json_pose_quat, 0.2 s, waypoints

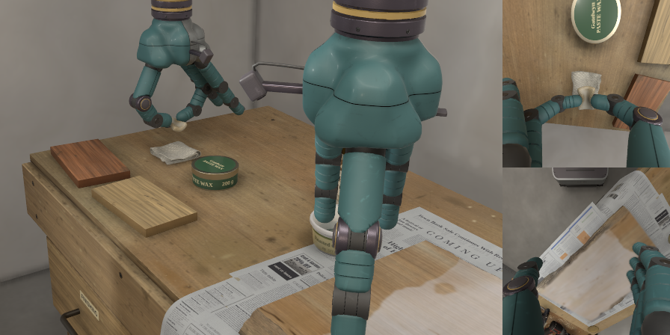R 751 57 233, 0 0 -100, 0 100 0, 202, tips 0 -119 232, 37 116 235, 0 116 235, -37 116 235. L 350 804 78, 0 0 -100, -61 -80 0, 17, tips 0 24 208, 37 -157 213, 0 -21 211, -37 -158 212. Camera 740 -569 598, -14 90 -40, 99 17 3
{"right": {"position": [0.751, 0.057, 0.233], "rotation": [0.001, 0.000, -1.000, 0.001], "gripper": 0.202, "thumb": [0.000, -0.119, 0.232], "index": [0.037, 0.116, 0.235], "middle": [0.000, 0.116, 0.235], "ring": [-0.037, 0.116, 0.235]}, "left": {"position": [0.350, 0.804, 0.078], "rotation": [0.002, -0.947, 0.320, 0.000], "gripper": 0.017, "thumb": [0.000, 0.024, 0.208], "index": [0.037, -0.157, 0.213], "middle": [0.000, -0.021, 0.211], "ring": [-0.037, -0.158, 0.212]}}

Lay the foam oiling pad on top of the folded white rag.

{"right": {"position": [0.751, 0.057, 0.234], "rotation": [0.001, 0.000, -1.000, 0.000]}, "left": {"position": [0.350, 0.804, 0.073], "gripper": 0.015, "thumb": [0.000, 0.023, 0.207], "index": [0.037, -0.162, 0.209], "middle": [0.000, -0.020, 0.210], "ring": [-0.037, -0.162, 0.208]}}
